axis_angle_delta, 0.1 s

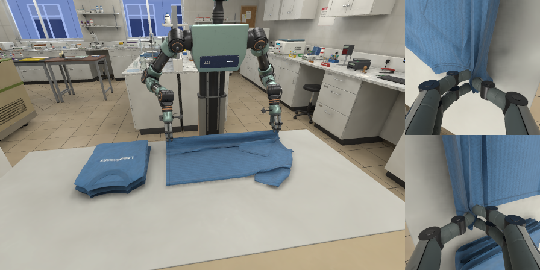R 339 -320 867, 43 0 -90, 90 0 43, 0, tips 0 -6 142, 12 8 145, -12 8 145. L 336 302 868, 42 0 -91, -91 0 -42, 0, tips 0 8 143, 12 -9 145, -12 -9 145. Base. Camera 1308 -268 1412, -87 12 -48, 14 99 -1

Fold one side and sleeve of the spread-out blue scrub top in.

right position: 0.1 0.1 0.0; thumb: 0.0 1.5 -0.9; index: 0.0 -1.3 -0.6; middle: 0.0 -1.3 -0.7
left position: 0.1 0.1 -0.1; thumb: 0.0 -1.7 -0.9; index: 0.0 1.4 -0.7; middle: 0.0 1.5 -0.6
base: 0.0 0.0 0.0
